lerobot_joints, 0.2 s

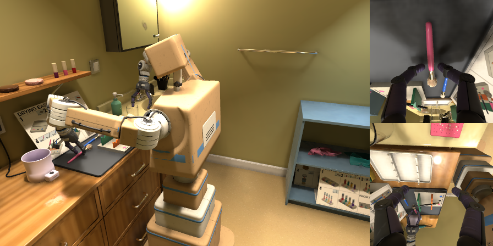R joints 135 46 -113 104 -71 39 -27, 391 -250 148, 0 34 -94, -100 0 0, 91, tips 0 -56 146, 0 52 147. L joints 108 19 -111 65 -64 33 -37, 510 159 27, 0 -34 -94, 100 0 0, 26, tips 0 22 146, 0 -21 147. Torso joints 380. Base. Camera -369 919 640, 34 -85 -41, -93 -37 -1
{"right_j1.pos": 135.4, "right_j2.pos": 45.9, "right_j3.pos": -113.3, "right_j4.pos": 104.3, "right_j5.pos": -71.2, "right_j6.pos": 39.5, "right_j7.pos": -26.5, "right_grip.pos": 72, "right_thumb_x.pos": 0.0, "right_thumb_y.pos": -55.9, "right_thumb_z.pos": 146.1, "right_index_x.pos": 0.0, "right_index_y.pos": 52.0, "right_index_z.pos": 146.5, "left_j1.pos": 108.4, "left_j2.pos": 19.2, "left_j3.pos": -111.4, "left_j4.pos": 65.2, "left_j5.pos": -63.9, "left_j6.pos": 32.6, "left_j7.pos": -37.2, "left_grip.pos": 21, "left_thumb_x.pos": 0.0, "left_thumb_y.pos": 21.5, "left_thumb_z.pos": 146.0, "left_index_x.pos": 0.0, "left_index_y.pos": -21.1, "left_index_z.pos": 146.8, "t1.pos": 379.5, "forward.pos": 0.0, "left.pos": 0.0, "turn_left.pos": 0.0}

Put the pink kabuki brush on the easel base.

{"right_j1.pos": 135.4, "right_j2.pos": 45.9, "right_j3.pos": -113.3, "right_j4.pos": 104.2, "right_j5.pos": -71.2, "right_j6.pos": 39.5, "right_j7.pos": -26.5, "right_grip.pos": 59, "right_thumb_x.pos": 0.0, "right_thumb_y.pos": -48.8, "right_thumb_z.pos": 146.1, "right_index_x.pos": 0.0, "right_index_y.pos": 39.9, "right_index_z.pos": 146.5, "left_j1.pos": 107.5, "left_j2.pos": 19.3, "left_j3.pos": -111.3, "left_j4.pos": 65.4, "left_j5.pos": -63.3, "left_j6.pos": 31.8, "left_j7.pos": -37.2, "left_grip.pos": 21, "left_thumb_x.pos": 0.0, "left_thumb_y.pos": 21.5, "left_thumb_z.pos": 146.0, "left_index_x.pos": 0.0, "left_index_y.pos": -21.2, "left_index_z.pos": 146.8, "t1.pos": 379.6, "forward.pos": 0.2, "left.pos": 0.2, "turn_left.pos": 0.0}
